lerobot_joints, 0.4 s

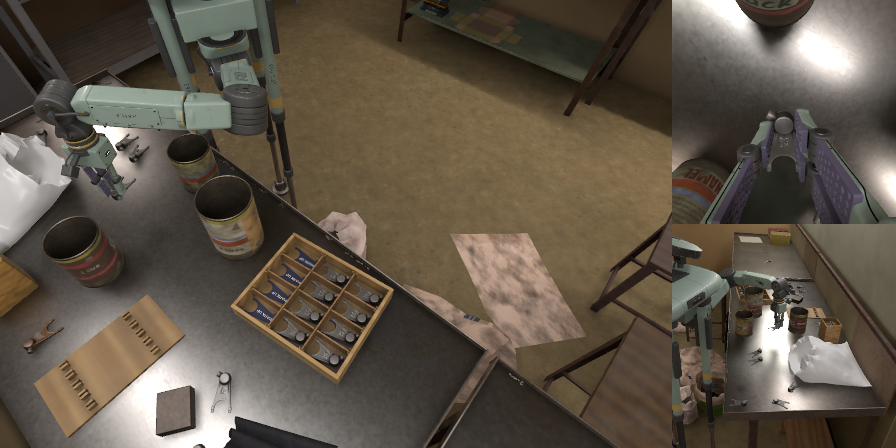R joints -3 107 76 107 72 97 -75, 502 -373 98, 4 -3 -100, -54 -84 1, 21. Torso joints 609. Base. Camera 1289 -87 840, -53 20 -82, 37 93 -1
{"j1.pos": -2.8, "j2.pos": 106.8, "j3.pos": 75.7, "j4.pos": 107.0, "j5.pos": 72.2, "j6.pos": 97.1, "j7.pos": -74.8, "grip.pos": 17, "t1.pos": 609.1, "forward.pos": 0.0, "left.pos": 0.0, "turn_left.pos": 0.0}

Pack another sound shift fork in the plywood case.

{"j1.pos": -9.3, "j2.pos": 106.6, "j3.pos": 77.7, "j4.pos": 99.5, "j5.pos": 75.0, "j6.pos": 98.8, "j7.pos": -74.5, "grip.pos": 14, "t1.pos": 608.7, "forward.pos": 0.0, "left.pos": 0.0, "turn_left.pos": 0.0}
